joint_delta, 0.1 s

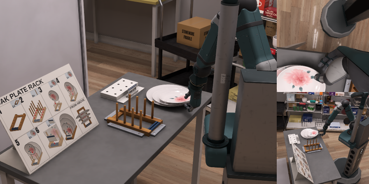R joints -38 22 133 5 -170, 430 262 65, 72 43 -55, -51 -22 -83, 20, tips 15 29 125, 24 65 126, 6 64 125. Torso joints 599. Base. Camera -1222 312 939, 89 10 -45, 11 -99 0

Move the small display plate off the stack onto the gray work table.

R504522479500497500t500500499i500500500m500501500 B500500500
